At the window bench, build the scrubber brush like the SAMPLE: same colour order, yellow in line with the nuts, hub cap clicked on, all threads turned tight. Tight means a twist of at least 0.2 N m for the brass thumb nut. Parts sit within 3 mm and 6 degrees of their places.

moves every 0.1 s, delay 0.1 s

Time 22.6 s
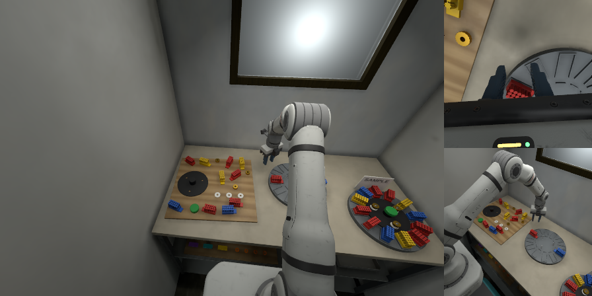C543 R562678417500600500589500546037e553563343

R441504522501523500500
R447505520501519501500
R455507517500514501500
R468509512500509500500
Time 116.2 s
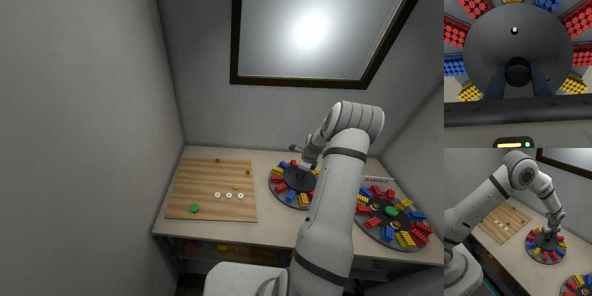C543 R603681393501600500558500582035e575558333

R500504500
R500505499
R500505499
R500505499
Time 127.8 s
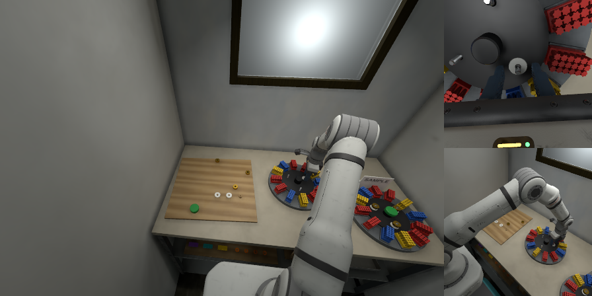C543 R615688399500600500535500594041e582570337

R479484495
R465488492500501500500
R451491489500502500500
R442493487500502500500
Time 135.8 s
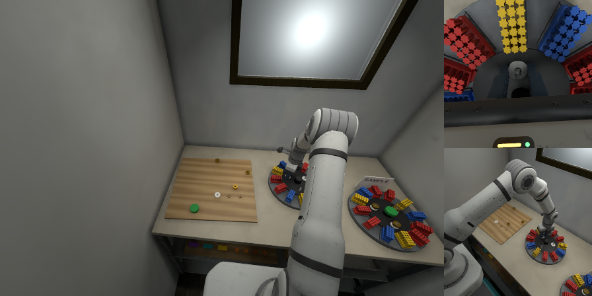C543 R592693401500600500558500582027e570567341

hold
hold
R500500499500500500513
hold
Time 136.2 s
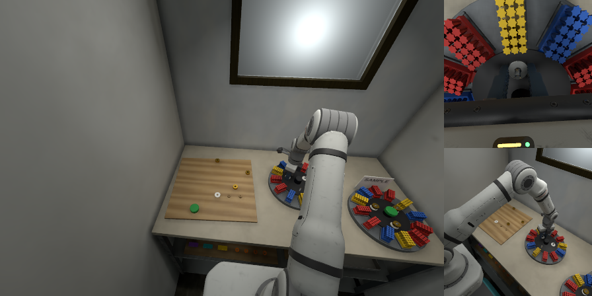C543 R592693401500600500558500582027e570567341

hold
hold
hold
hold
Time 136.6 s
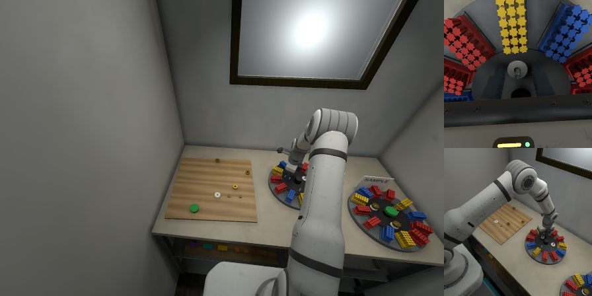C543 R592693401500600500558500582040e570567341

R500496500
R500488500
R499481500
R497478499
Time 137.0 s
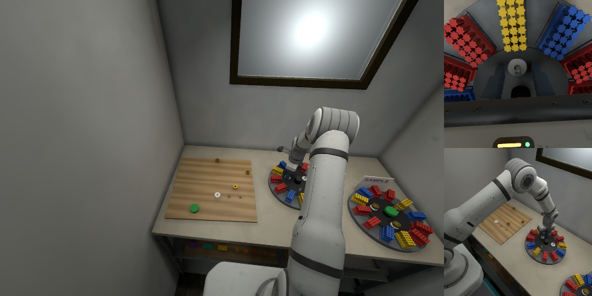C543 R592690401500600500558500582040e570566340

R489481497500501500500
R477486494500503500500
R463490490500505500500
R451492487500506500500
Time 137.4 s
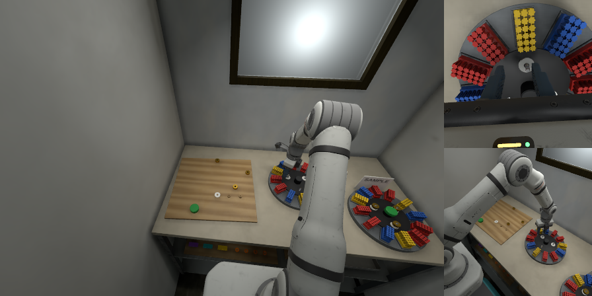C543 R585683399500600500560500580040e566559337

R444494485500508500500
R440496484499510500500
R439497484499511500500
R439498484500512500500
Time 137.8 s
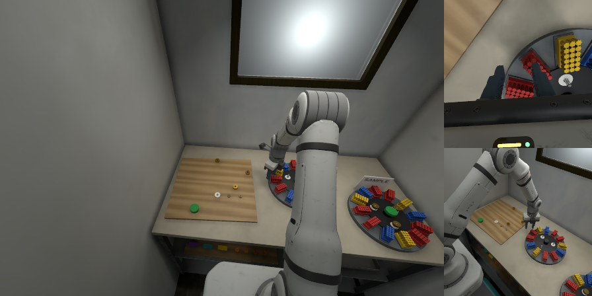C543 R561681393501600500570500571040e554552334

R439499484500513501500
R439501484500513501500
R439502484500512501500
R439502483500512501500
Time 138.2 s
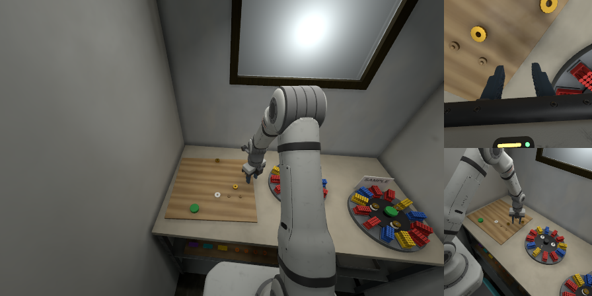C543 R535681386501600500582499557040e539548331

R440503484500511500500
R440505484500510500500
R443507485500509501500
R450508486500507501500
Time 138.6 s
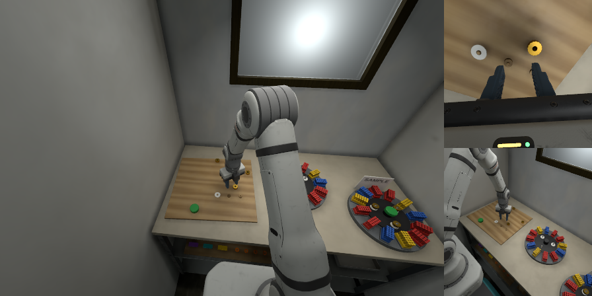C543 R509683379501600500590499544040e524547329

R462509490500505501500
R475510494500503501500
R487508497
R495504498
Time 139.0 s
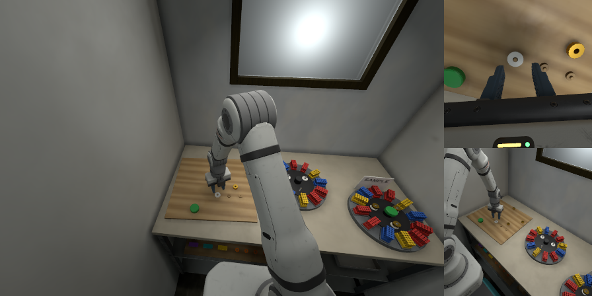C543 R495687375500600500593500538040e514550328

hold
hold
hold
R501508500
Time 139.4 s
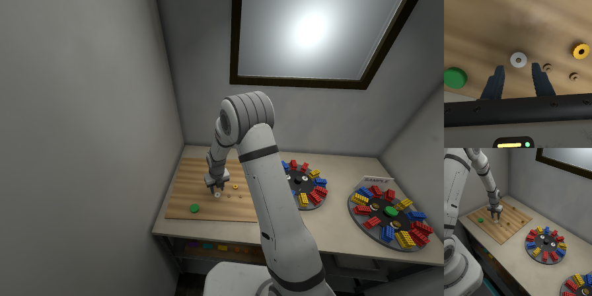C543 R494687375500600500593500538040e513550328

R501516500
R501520500
R500518500
R500512500
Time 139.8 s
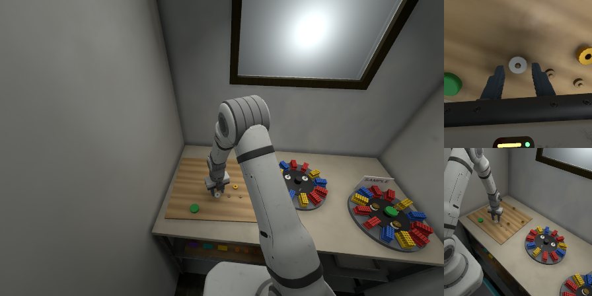C543 R494694375500600500593500538040e512554331

R500507500
R500504500
R500502499500500500483
R500501499
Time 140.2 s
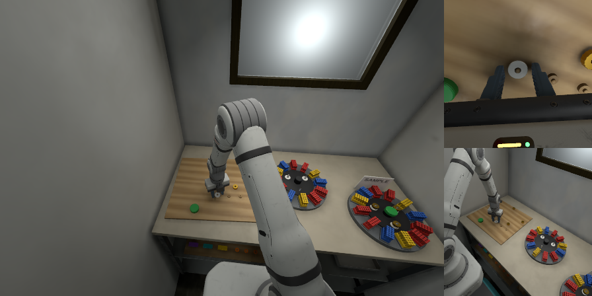C543 R494697375500600500593500538040e511557333

R500501500
hold
hold
hold
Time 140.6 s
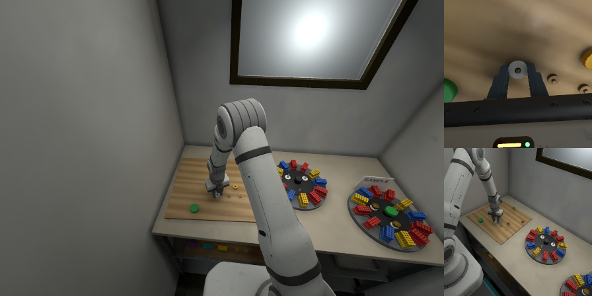C543 R494697375500600500593500538028e511557333

R500500500500500500494
hold
hold
R501492500
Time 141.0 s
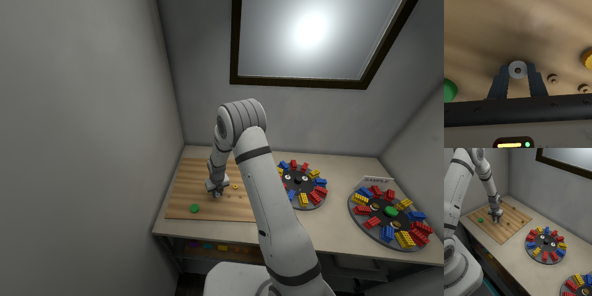C543 R494697375500600500593500538027e511557333

R503483500
R513479500500501500500
R526480500500503500500
R543482502500504500500
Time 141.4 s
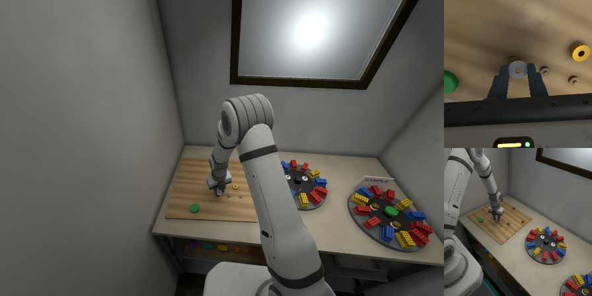C543 R498691375500600500593500537027e514553331

R556484503499506499500
R564487503500508499500
R567490502500509499500
R567492502500509500500
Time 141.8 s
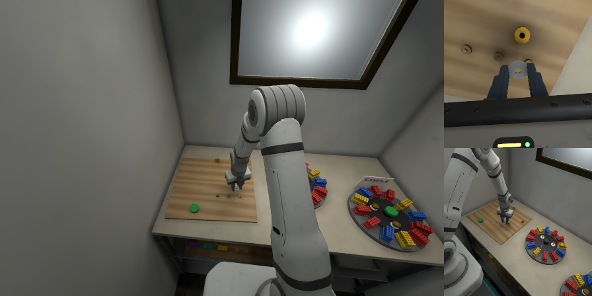C543 R522684376500600500596500527027e527546329

R567493503500510500500
R568495503500511499500
R568496503500511499500
R568498503500510499500
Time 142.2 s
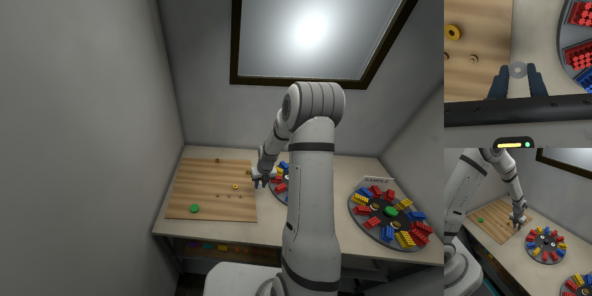C543 R551682377500600500599500513027e545544328

R568499503500510499500
R568501503500510499500
R567502503500509499500
R562504503500507499500
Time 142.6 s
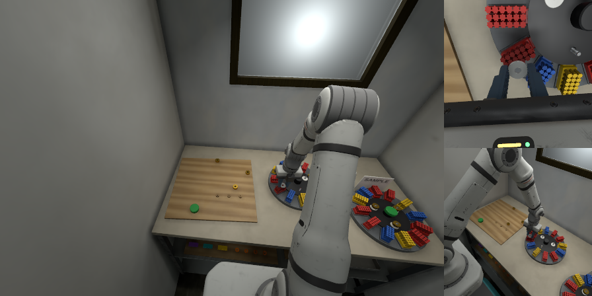C543 R580681378500600500600500498027e561546327

R553506503500505500500
R538508502500503500500
R524508502500502499500
R511505501
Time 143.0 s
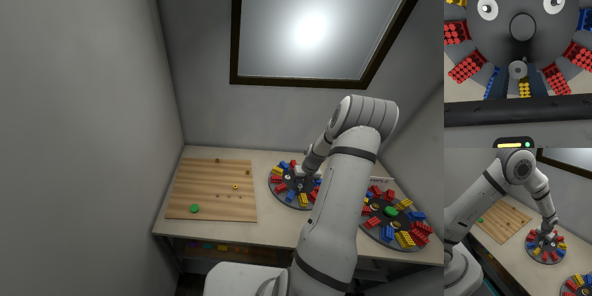C543 R600684379500600500600500491027e574552328

R503502500
hold
hold
hold
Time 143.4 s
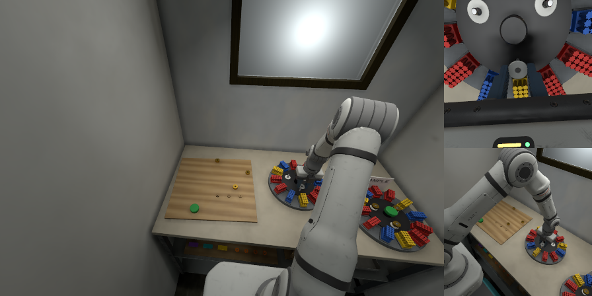C543 R602685380501600500600499491027e576554329

R500502500
R500504500
R500505500
R500505500
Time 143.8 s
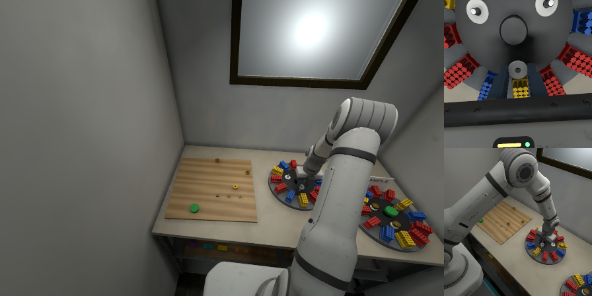C543 R602686380501600500600499491027e576554329

R500505500
R500505500
R500505500
R500505500
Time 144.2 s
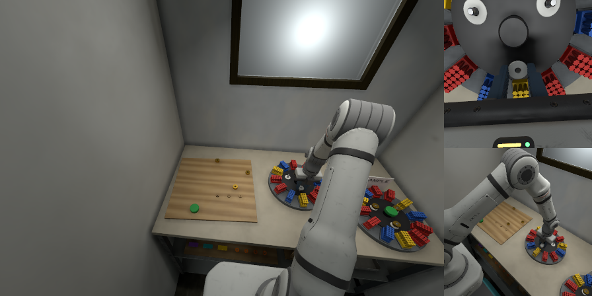C543 R602689380501600500600499491027e576556330

R500505500
R500505500
R500506500
R500506500
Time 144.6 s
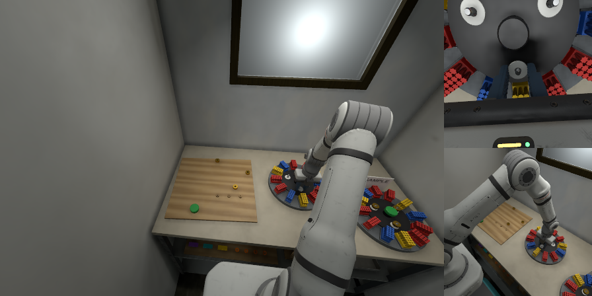C543 R602691380501600500600499491027e577557331

R500505500
R500504500
hold
R500501500
